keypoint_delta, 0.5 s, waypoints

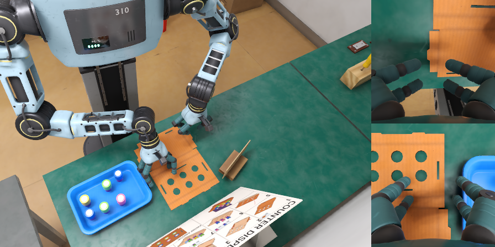R -5 940 388, 25 88 -40, -85 0 -53, 72, tips 19 -44 131, 19 44 131, -19 43 131, -19 -44 131. L 96 916 559, -6 100 -4, -85 -7 -53, 32, tips 19 24 109, 19 -24 109, -19 -24 109, -19 24 109. Base. Camera 974, 7 84 53, 100 -9 0

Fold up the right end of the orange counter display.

R482501489497500498505500502t500500500i500500500m500503500r500500500 L500500500496500497504500502t500500500i500499500m500499500r500501500 B500500500
